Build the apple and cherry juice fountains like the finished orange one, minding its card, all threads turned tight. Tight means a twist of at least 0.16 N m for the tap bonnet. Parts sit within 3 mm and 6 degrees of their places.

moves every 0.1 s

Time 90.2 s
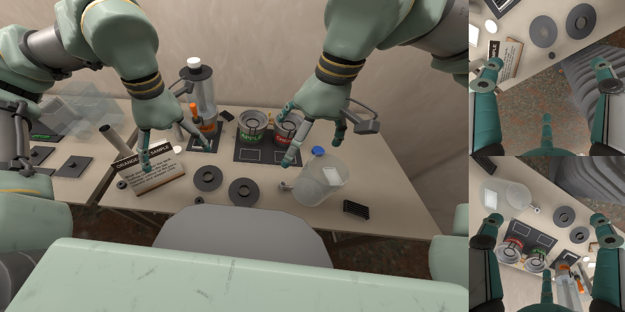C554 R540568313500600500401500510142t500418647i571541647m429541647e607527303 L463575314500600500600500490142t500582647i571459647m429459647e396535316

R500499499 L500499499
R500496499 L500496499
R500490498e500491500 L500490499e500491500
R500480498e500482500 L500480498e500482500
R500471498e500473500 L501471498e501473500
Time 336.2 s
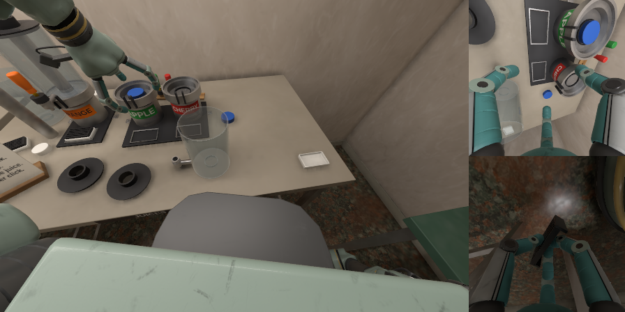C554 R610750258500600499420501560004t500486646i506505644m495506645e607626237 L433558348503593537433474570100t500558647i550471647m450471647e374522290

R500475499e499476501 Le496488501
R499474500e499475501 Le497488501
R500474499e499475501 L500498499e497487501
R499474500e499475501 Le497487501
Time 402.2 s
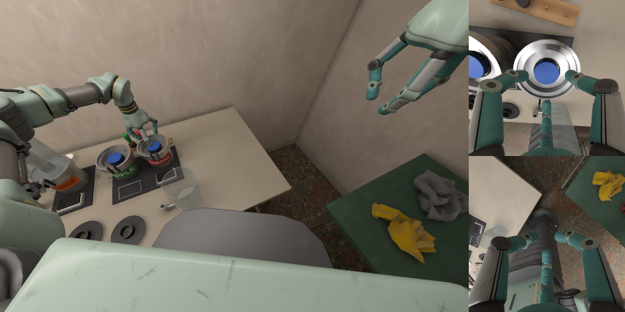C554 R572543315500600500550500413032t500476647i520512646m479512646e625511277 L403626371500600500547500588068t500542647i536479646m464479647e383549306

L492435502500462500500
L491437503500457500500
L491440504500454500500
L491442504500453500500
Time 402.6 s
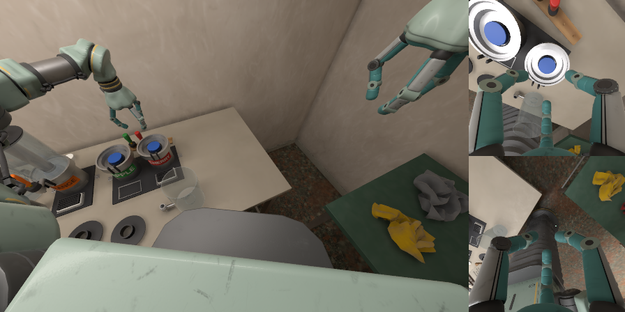C554 R572543315500600500550500413032t500476647i520512646m479512646e625511277 L400605373500600500498500600068t500542647i536479646m464479647e382540304

L491442503500453500500
L491441503500454500500
L491439503500455500500
L490438503500457500500
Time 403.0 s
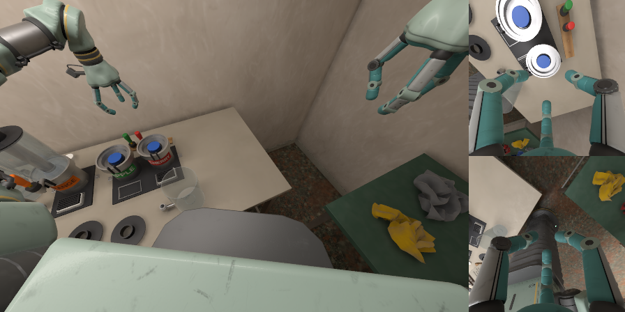C554 R572543315500600500550500413032t500476647i520512646m479512646e625511277 L397585374500600500446500584068t500542647i536479646m464479647e383532304

L491441503500465500500
L492449503500474501500
L496466501500485501500
hold
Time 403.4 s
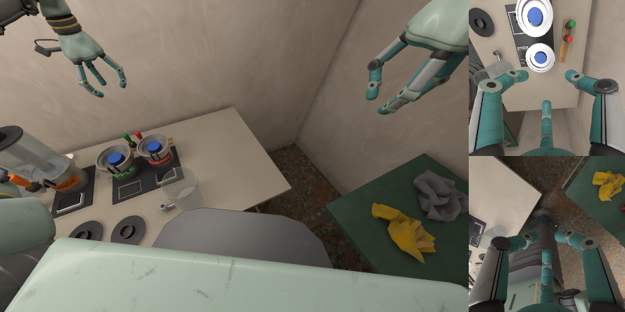C554 R572543315500600500550500413032t500476647i520512646m479512646e625511277 L394570376500600500424500565068t500542647i536479646m464479647e388523306

L500494499500498500500
hold
L500499498
hold
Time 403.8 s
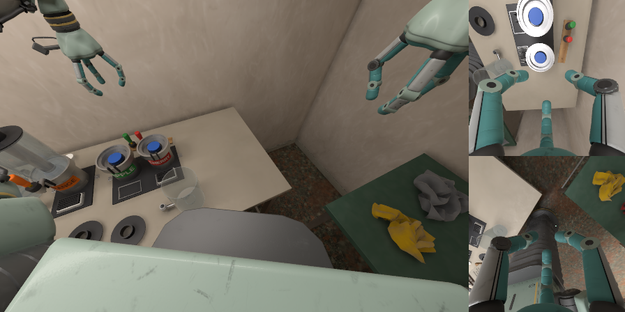C554 R572543315500600500550500413032t500476647i520512646m479512646e625511277 L394569376500600500423500564068t500542647i536479646m464479647e388522306

hold
hold
L501499498
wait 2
B499501500
B496506500
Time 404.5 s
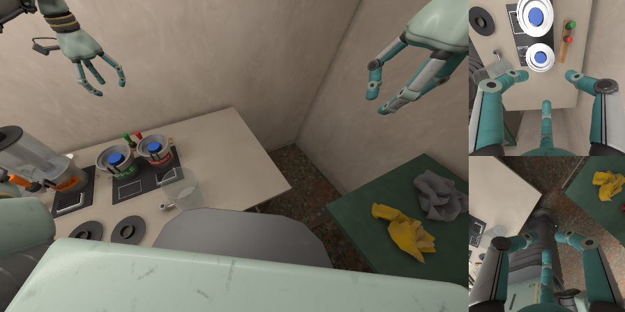C554 R572543315500600500550500413032t500476647i520512646m479512646e625511276 L394569376500600500423500564068t500542647i536479646m464479647e388522305

L500499497 B492513500
B488521500
B484528500
B480534500
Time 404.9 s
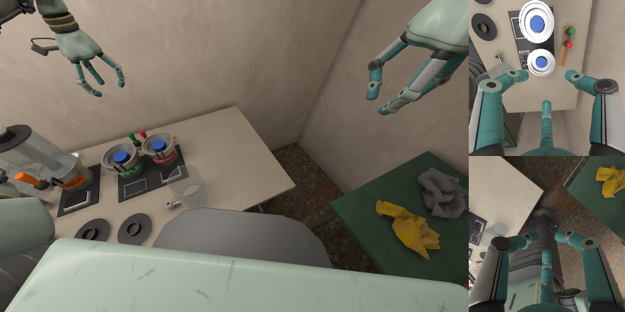C554 R572543315499600500550500413032t500476647i520512646m479512646e623510276 L393569375499600500423499564068t500542647i536479646m464479647e385522304

B477540500
B474545501
B471550501
B468554500
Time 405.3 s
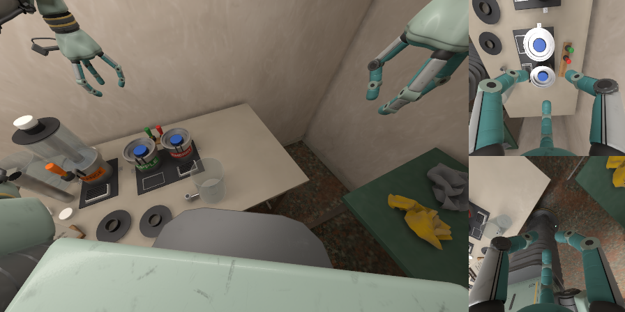C554 R572543315500600500550500413032t500476647i520512646m479512646e624511276 L394569375500600500423500564068t500542647i536479646m464479647e387522305

B466558500
B465561500
B464563501
B463564500
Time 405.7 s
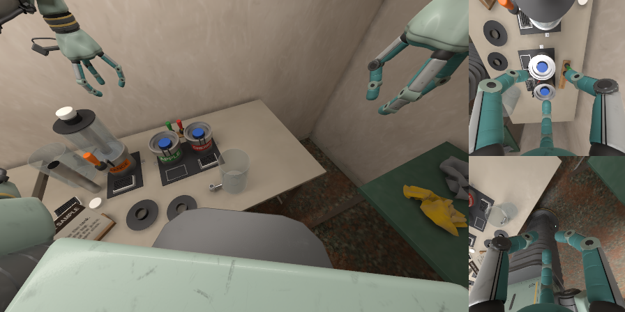C554 R572543315500600500550500413032t500476647i520512646m479512646e621511275 L394569375500600500423500564068t500542647i536479646m464479647e383522304

B462564500
B463564500
B464563501
B465561501
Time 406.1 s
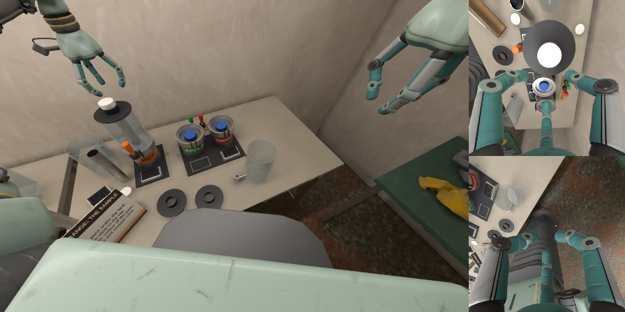C554 R572543315500600500550500413032t500476647i520512646m479512646e625511277 L394570376500600500423500564068t500542647i536479646m464479647e388522306

B466557500
L502498499 B468554500
B471550500
B474545501
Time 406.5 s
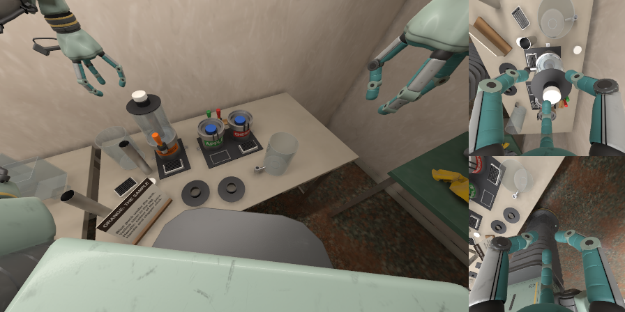C554 R573543316500600500550500413032t500476647i520512646m479512646e626511277 L394570376500600500423500564068t500542647i536479646m464479647e389522306

B477539500
B481533500
B485526500
B489519500
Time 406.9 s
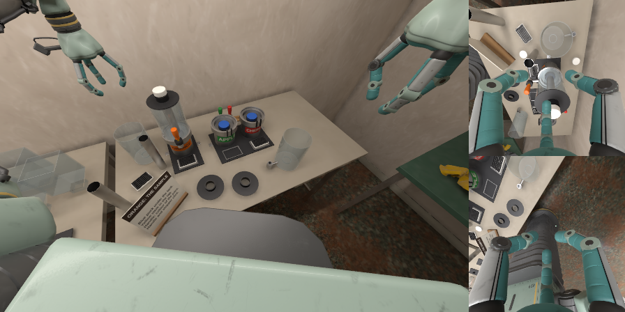C554 R573543316500600500550500413032t500476647i520512646m479512646e627511277 L395570376500600500423500564068t500542647i536479646m464479647e390522307

B492512500
B496506500
hold
hold
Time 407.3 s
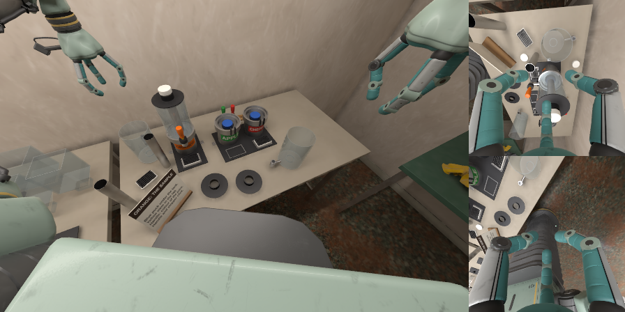C554 R573543316500600500550500413032t500476647i520512646m479512646e626511277 L395570376500600500423500564068t500542647i536479646m464479647e389522306

hold
hold
hold
hold
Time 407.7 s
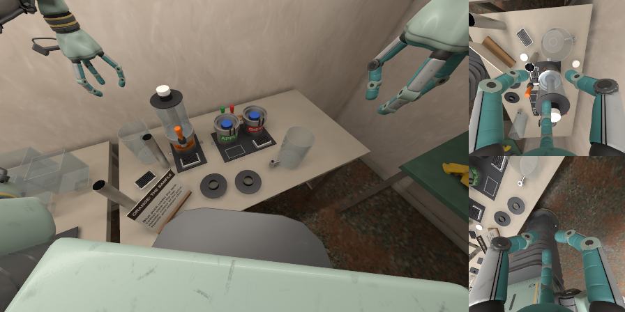C554 R572543315500600500550500413032t500476647i520512646m479512646e625511276 L394570375500600500423500564068t500542647i536479646m464479647e387522305

hold
hold
hold
L496513501500491500500t500503500i503499500m497499500
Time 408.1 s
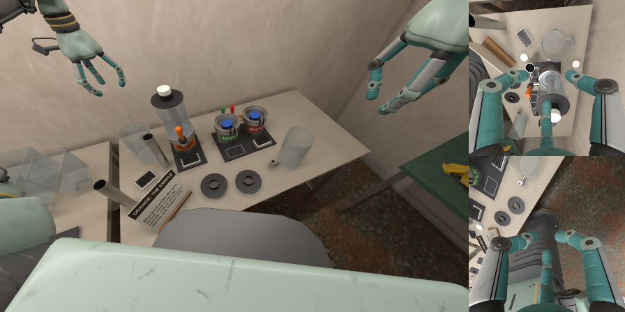C554 R572543315500600500550500413032t500476647i520512646m479512646e625511277 L394570376500600500423500564068t500542647i536479646m464479647e388522306

L490528504500480500500t500512500i510494500m490495500
L484542506500467500500t500519500i517490500m483491500
L483547507500458500500t500524500i522488500m479488500
L483546507500453500500t500526500i523487500m477487500
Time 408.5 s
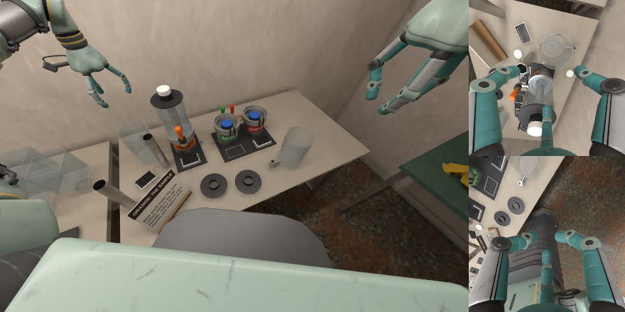C554 R572543315500600500550500413032t500476647i520512646m479512646e625511277 L390581378500600500407500537105t500561647i552470647m448470647e387530307

L485544507500451500500t500521499i519489499m481489499
L486542506501450500500
L488542506501450501500
L490545504500450501500t500501500i501499500
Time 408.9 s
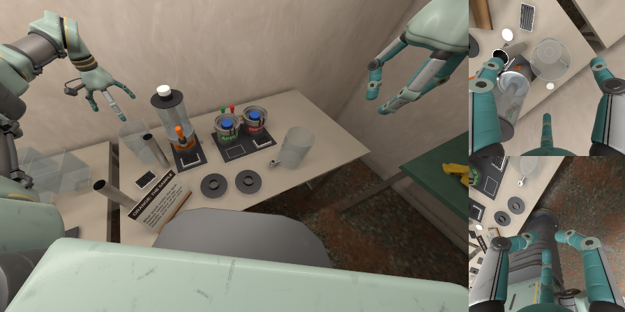C554 R572543315500600500550500413032t500476647i520512646m479512646e625511276 L384597381500600500402500480142t500582646i571459646m429459646e387539309

L492548503500452500500
L495548501500459500500
L498542500501468500500
L500528499501481500500
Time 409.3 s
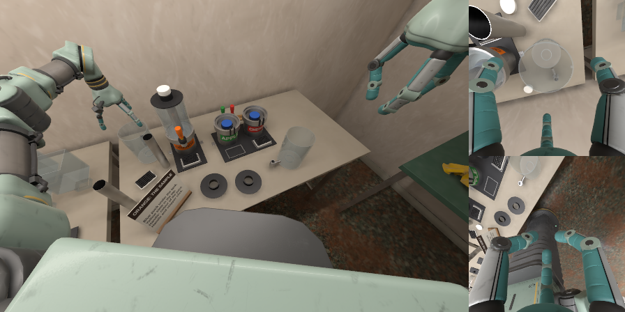C554 R572543315500600500550500413032t500476647i520512646m479512646e625511276 L382613382500600499424500435142t500582646i571459646m429459646e389549311

L501513498501491500500
hold
hold
L501498498500500500500
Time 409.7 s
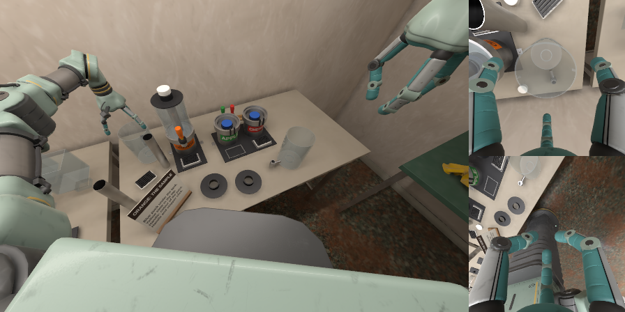C554 R572543315500600500550500413032t500476647i520512646m479512646e625511277 L382617382500600500429500429142t500582646i571459646m429459646e388551311

hold
hold
hold
L502512498500503500500
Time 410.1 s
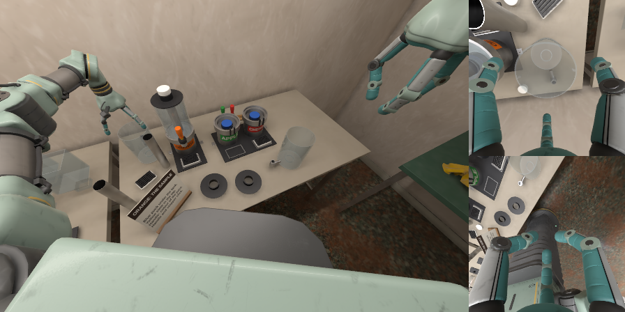C554 R572543315500600500550500413032t500476647i520512646m479512646e625511276 L382617382500600500429500429142t500582646i571459646m429459646e389552311

L503526497500505500500
L503535497500505500500
L502532498
L501520498
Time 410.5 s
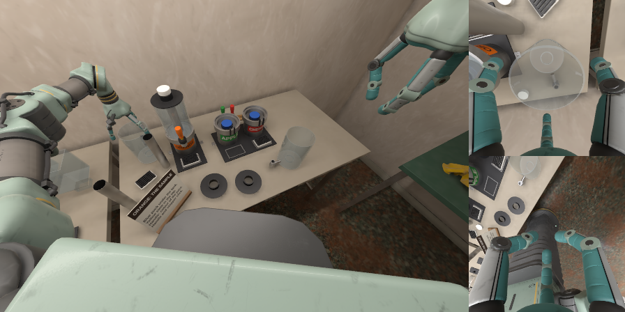C554 R572543315500600500550500413032t500476647i520512646m479512646e625511277 L382627382500600500426500433142t500582646i571459646m429459646e390557312

L501509498
L501501498
hold
hold
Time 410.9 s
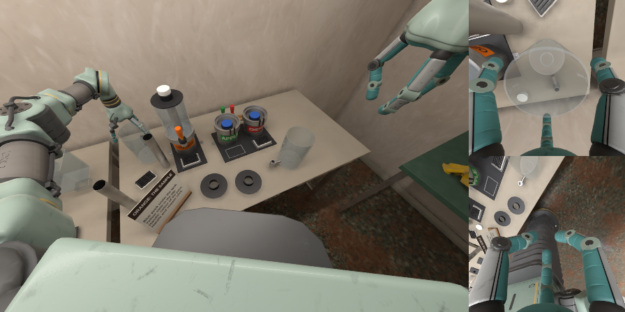C554 R572543315500600500550500413032t500476647i520512646m479512646e625511276 L382630382500600500426500433142t500582646i571459646m429459646e390558312

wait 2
Lt500494500i495503500m505503500
hold
Lt500495500i496503500m504502500
Lt500496500i496503500m504502500
Li496503500m504502500
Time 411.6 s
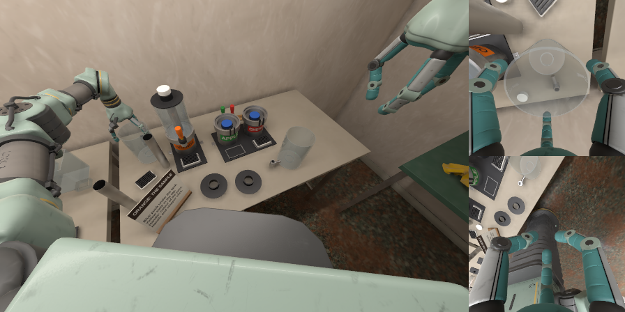C554 R572543315500600500550500413032t500476647i520512646m479512646e625511277 L382630382500600500426500433134t500575647i565463647m435463647e391558312

Lt500497500i496502500m504502500
Lt500497500i496502500m504502500
Lt500497500i499500500m504502500
Lt500499500m499500500
Lt500495502i490506502m508505502
Lt500488502i480512502m518511502
Lt500482502i473515501m526515501
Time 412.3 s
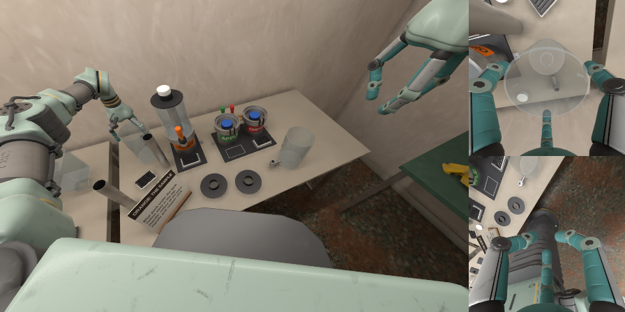C554 R572543315500600500550500413032t500476647i520512646m479512646e625511276 L383630382500600500426500433125t500571647i561465647m439465647e390558312

L501493498500501500500
L501484498500503500500i475514502
L500469497500508500500
L498452497501515500500
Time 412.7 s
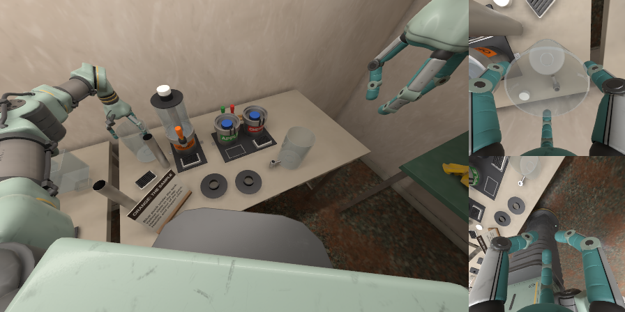C554 R572543315500600500550500413032t500476647i520512646m479512646e625511276 L383625382500600499422500437123t500570647i560465647m440465647e390556311

L495439494500524500500
L491431492500532500500
L487430489500539500500i478516501m523515502
L482431487500543500500
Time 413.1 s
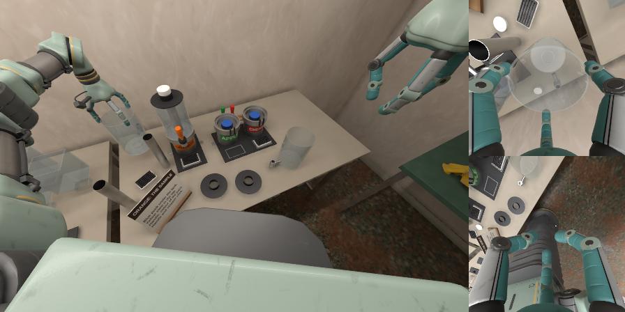C554 R572543315500600500550500413032t500476647i520512646m479512646e625511276 L378603380500600500405500470123t500571647i559465647m442465647e387545309

L478435485500547500500
L475438484500548500500m521515501
L474442482500549500500
L474444481500549500500
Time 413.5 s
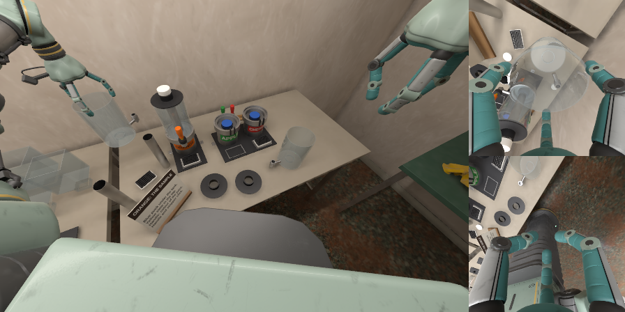C554 R572543315500600500550500413032t500476647i520512646m479512646e625511276 L370583375500600500403501526123t500572647i559466647m442465647e385533306

L477445480500550501500
L481444479500550501500i479516501m520516501
L488443478500550501500
L496441478500549500500
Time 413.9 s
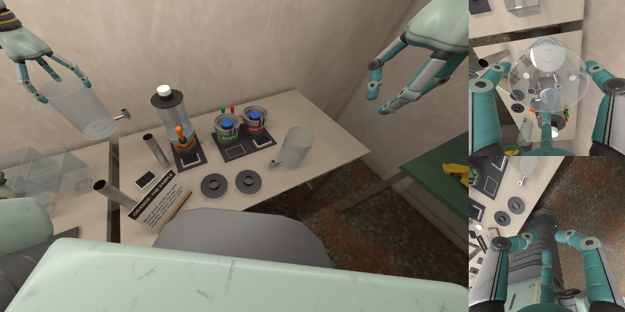C554 R573543315500600500550500413032t500476647i520512646m479512646e625511276 L363565369500600500433500575123t500572647i559466647m442466647e386522304

L505440478500549500500
L513439477500549500500
L521439477499549500500i480516501m519517501
L529440477499548500500
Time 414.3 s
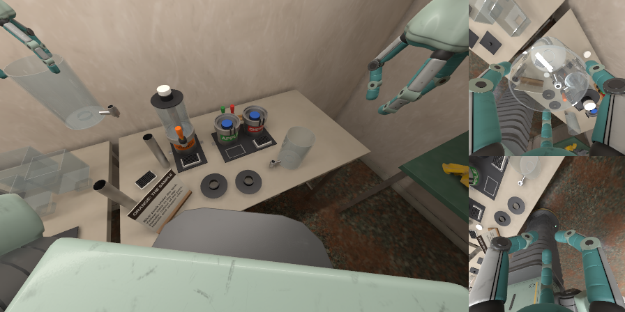C554 R573543315500600500550500413032t500476647i520512646m479512646e625511276 L367545362500600500485500599123t500572647i559466647m441466647e388510299

L535440477499545500500
L539441478500542500500
L537444479500535500500
L534450481500528500500i481517501
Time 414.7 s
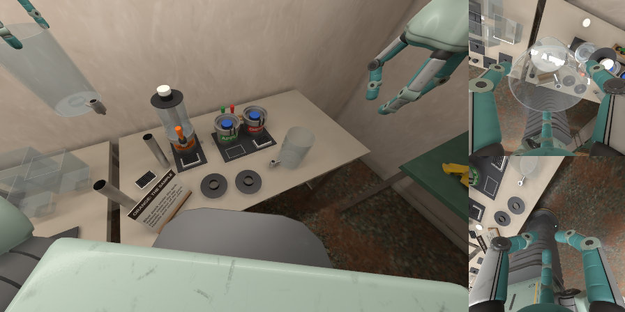C554 R573543315500600500550500413032t500476647i520512646m479512646e625511277 L378526356499600500531501595123t500573647i559466647m441466647e392497293

R501499498 L526462485500519500500
L516478490
hold
Lm519517501
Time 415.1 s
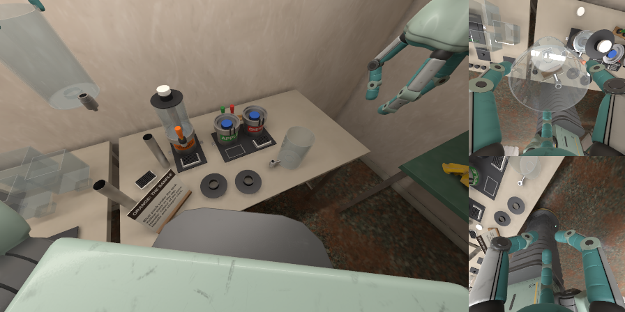C554 R572543315500600500550500413032t500476647i520512646m479512646e625511277 L383519353499600500543501590123t500573647i559467647m441467647e396491291

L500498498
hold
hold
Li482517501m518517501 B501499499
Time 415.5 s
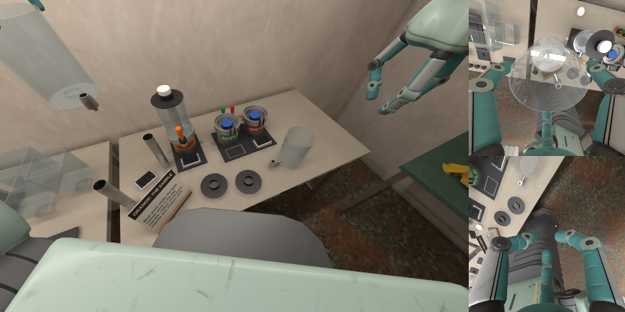C554 R572543315500600500550500413032t500476647i520512646m479512646e625511277 L383519353499600499543501590123t500573646i559467647m441467648e397491291

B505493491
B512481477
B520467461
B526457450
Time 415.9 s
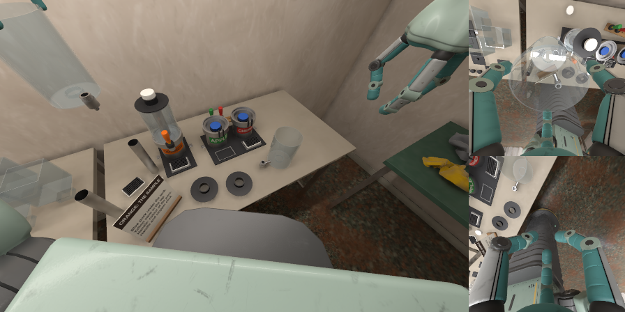C554 R574542316501600500550500413032t500476647i520512646m479512646e627511279 L385520354500600500543500590123t500573646i559467647m441467648e398491290

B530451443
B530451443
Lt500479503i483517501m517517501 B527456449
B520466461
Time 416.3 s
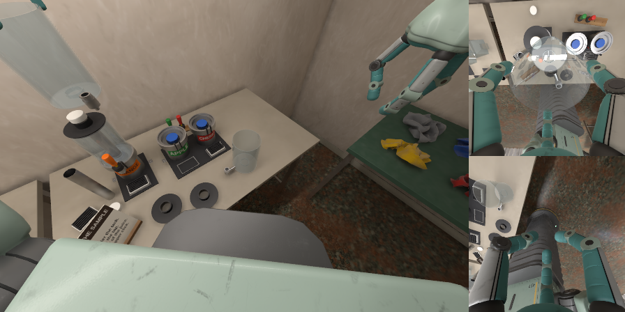C555 R573544315499600499550500413032t500476647i521512646m479512646e622511273 L384518353498600499543502590123t500574646i559468648m441468648e394491288

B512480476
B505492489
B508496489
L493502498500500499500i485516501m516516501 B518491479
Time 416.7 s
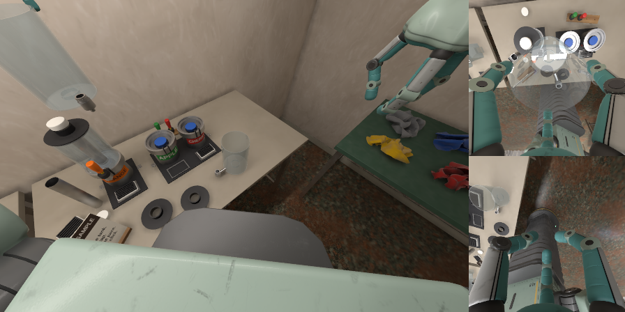C554 R571541315501600501550501413032t500476647i521512646m479512646e625510280 L382519352500600501543499590123t500575646i559468648m441468648e395491290

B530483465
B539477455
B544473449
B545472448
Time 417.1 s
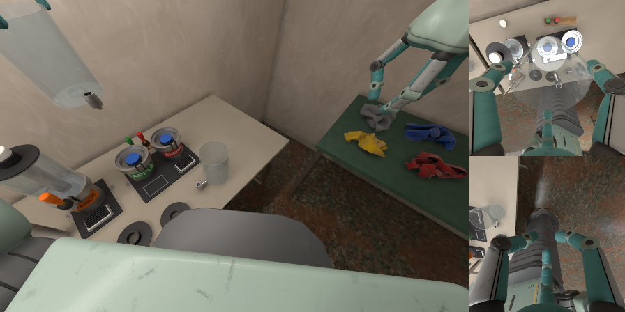C554 R575543316500600500550500413032t500476647i521512646m479512646e628511276 L386519354499600499543501590123t500575646i559469648m441469648e400491292

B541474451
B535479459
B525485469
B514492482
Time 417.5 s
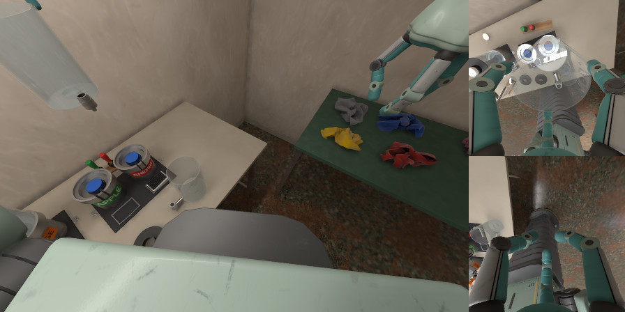C554 R572543313499600500550500413032t500476647i521512646m479512646e622510274 L382518351499600499543501590123t500575646i559469648m441469648e392491285

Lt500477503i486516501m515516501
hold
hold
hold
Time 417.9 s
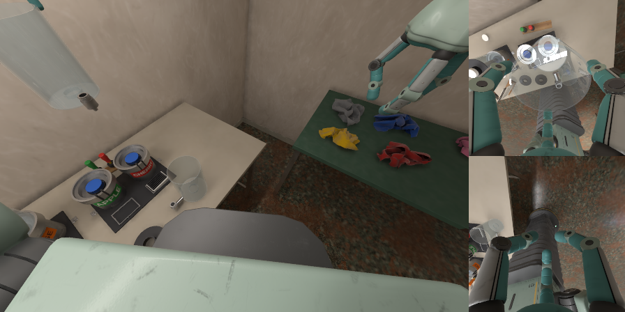C554 R573542315500600500550500413032t500476647i521512646m479512646e626511277 L383519353500600500543500590123t500575646i559469648m441469648e397491291

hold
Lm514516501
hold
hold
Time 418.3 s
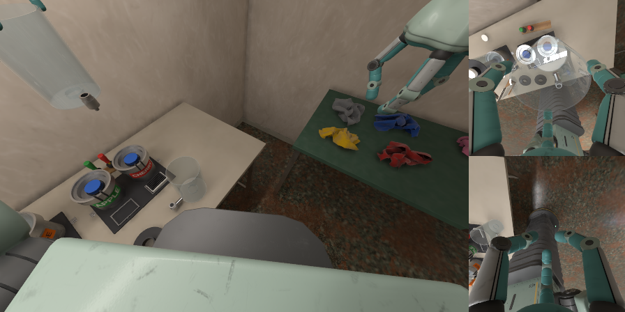C554 R572543315500600500550500413032t500476647i521512646m479512646e624511276 L383519353499600499543501590123t500575646i559469648m441469648e396491290

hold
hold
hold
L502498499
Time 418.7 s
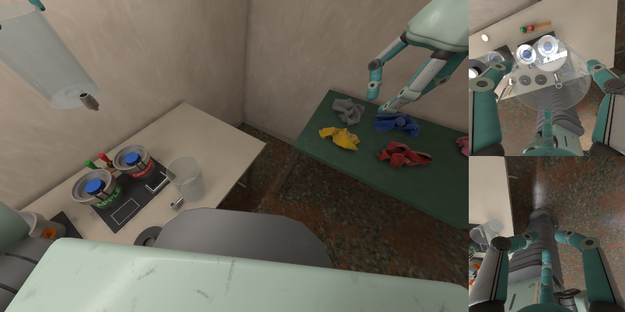C554 R573543315500600500550500413032t500476647i521512646m479512646e625511277 L383519353500600500543501590123t500575646i559469648m441469648e397491291

L502499499
L502510498
L502523497
L501539497
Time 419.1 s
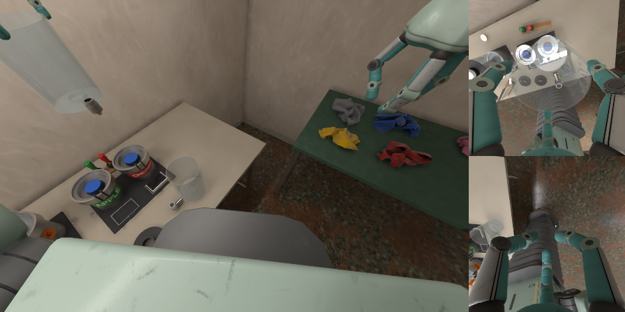C554 R572543315500600500550500413032t500476647i521512646m479512646e625511276 L383524353499600499543501590123t500575646i559469648m441469648e393493289

L500550497
L500558498
L501560499
L502560500t500476503i487516500
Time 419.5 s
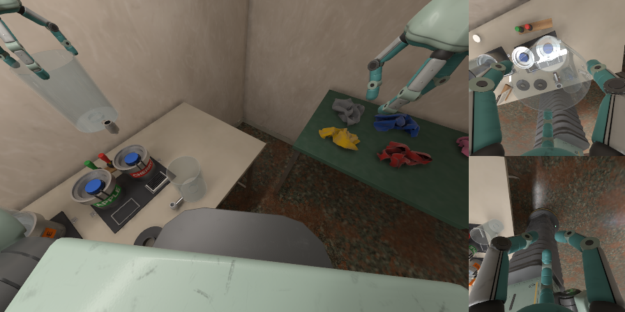C554 R573543315500600500550500413032t500476647i521512646m479512646e625511277 L383544353499600499543501590123t500575646i559469648m441469648e381506286

L503560499
L503560499
L502560498501500499500
L501558498
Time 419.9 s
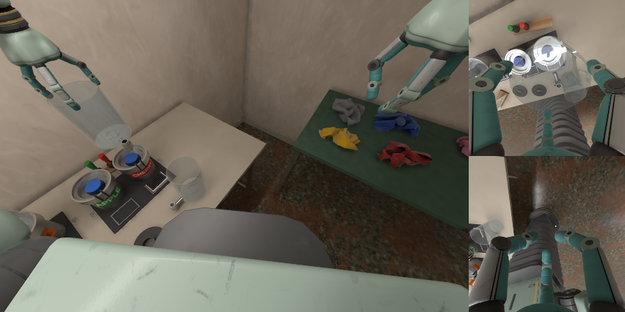C554 R573543315500600500550500413032t500476647i521512646m479512646e625511276 L383566353499600500543501590123t500575646i559469647m441469648e373519285

L501556498
L501549498
L501539499
L502524499
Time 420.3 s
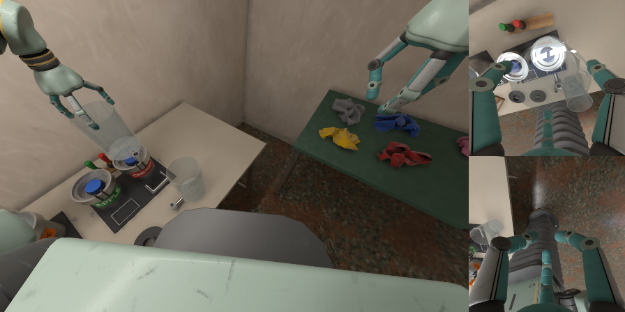C554 R573543315500600500550500413032t500476647i521512646m479512646e625511277 L383583354500600500543500590123t500575646i559469647m441469648e370529284

hold
hold
L501497498
hold
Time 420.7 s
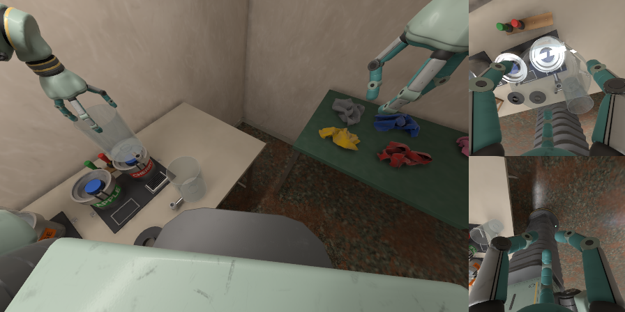C554 R573543315500600500550500413032t500476647i521512646m479512646e625511277 L383585354500600500543500590123t500575646i559469647m441469648e369531284

hold
R501499498
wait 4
L502496498
L502496498
hold
L502496498
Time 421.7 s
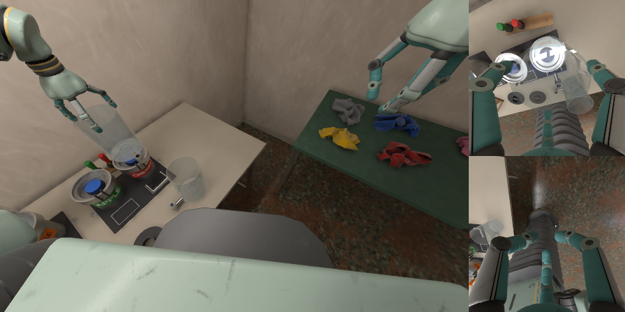C554 R573543315500600500550500413032t500476647i521512646m479512646e625511276 L384585354500600500543500590123t500575646i559469647m441469648e369531284

hold
hold
L501503496498500500500
L501510494496501500500
L501515494
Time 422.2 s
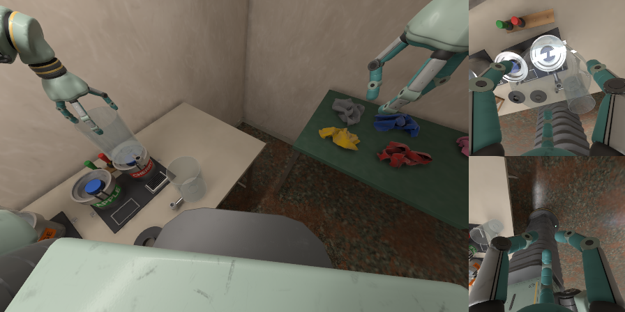C554 R573543315500600500550500413032t500476647i521512646m479512646e625511277 L384588353500600497544503590123t500575646i559469647m441469648e369531285

L501514496
L501508497
L501503498
hold
